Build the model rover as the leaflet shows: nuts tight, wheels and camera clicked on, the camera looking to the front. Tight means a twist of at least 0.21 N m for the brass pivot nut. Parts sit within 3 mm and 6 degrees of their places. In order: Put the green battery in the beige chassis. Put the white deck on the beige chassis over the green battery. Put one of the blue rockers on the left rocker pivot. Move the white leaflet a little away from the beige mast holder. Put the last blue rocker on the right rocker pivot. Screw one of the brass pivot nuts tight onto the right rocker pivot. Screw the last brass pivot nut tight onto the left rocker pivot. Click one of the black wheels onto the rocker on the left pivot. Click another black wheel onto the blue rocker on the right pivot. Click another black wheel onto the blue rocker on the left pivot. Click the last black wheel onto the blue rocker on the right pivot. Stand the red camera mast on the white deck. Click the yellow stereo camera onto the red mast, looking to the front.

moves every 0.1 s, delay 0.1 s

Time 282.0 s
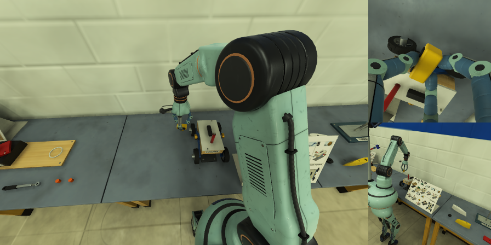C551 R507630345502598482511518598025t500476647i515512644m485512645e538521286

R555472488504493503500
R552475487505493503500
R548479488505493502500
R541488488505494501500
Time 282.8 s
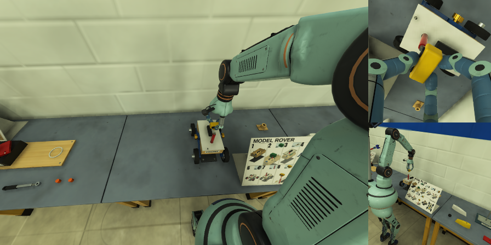C551 R541618337496600495494505600025t500476647i515512644m485512645e552510265

hold
hold
hold
R499502499500499499500
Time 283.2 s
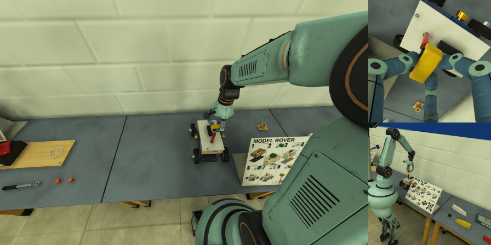C551 R542620336497600495494505600025t500476647i515512644m485512645e553510266

R498504498499499498500
R498505497499500498500
R499504497499500498500
R499502497
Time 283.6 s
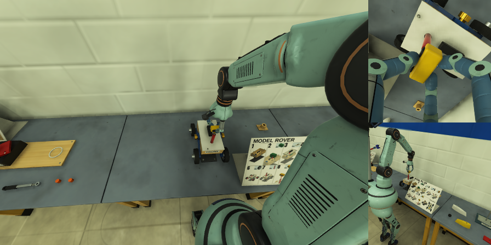C551 R542622336499600494493506600025t500476647i515512644m485512645e552510267

hold
R500500500
hold
hold
R500501500500501500500
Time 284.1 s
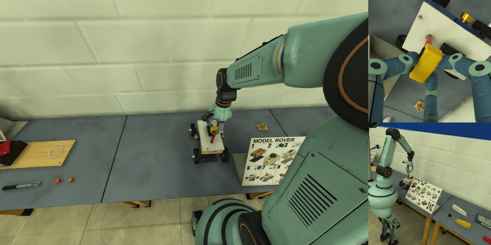C551 R542622335500600493493507600025t500476647i515512644m485512645e552511267

R500502500
R500503500
R500504500
R500504501
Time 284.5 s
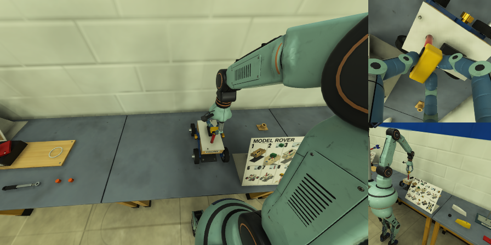C551 R542624335500600493494507600025t500476647i515512644m485512645e552511268

R500503501
R500503500
R500503499
R500502500
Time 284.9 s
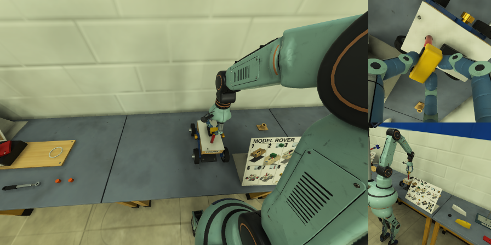C551 R542625335500600493494507600025t500476647i515512644m485512645e552511268

hold
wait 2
R500501500
R500503501
R500504501
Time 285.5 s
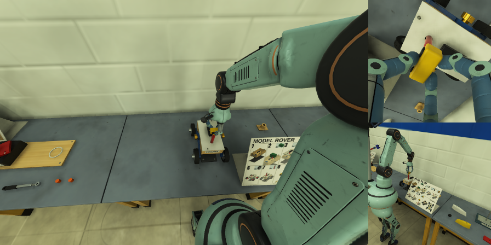C551 R542626335500600493494507600025t500476647i515512644m485512645e552511269

R500504501
R500505500
R500506500
hold
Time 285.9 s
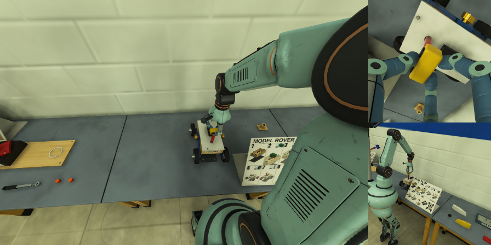C551 R542627335500600493494507600024t500476647i515512644m485512644e551512270

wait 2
R500503500t500504499i499498500m501498500
R500501500t500501500i500500501m500500501
Rt500498500i502501500m498501500
R500500500t500496500i504502500m496502500
Rt500490500i512505501m488505501
